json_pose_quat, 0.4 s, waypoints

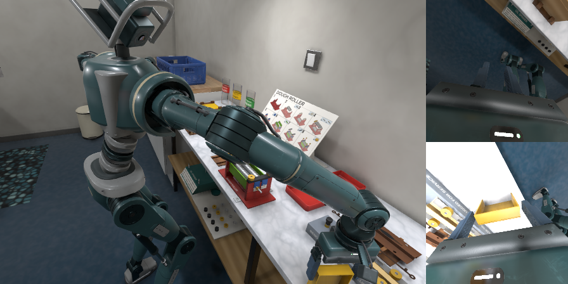R 208 -715 74, 1 0 -100, -80 60 -1, 102. L 272 350 175, 1 0 -100, 13 -99 0, 34. Base. Camera -242 -773 597, 57 67 -48, 77 -63 4
{"right": {"position": [0.208, -0.715, 0.074], "rotation": [0.006, -0.448, 0.894, 0.000], "gripper": 0.102}, "left": {"position": [0.272, 0.350, 0.175], "rotation": [0.000, 0.998, 0.064, 0.003], "gripper": 0.034}, "base": [0.000, 0.000, 0.000]}

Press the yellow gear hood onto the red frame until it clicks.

{"right": {"position": [0.208, -0.715, 0.070], "rotation": [0.006, -0.448, 0.894, -0.001]}}
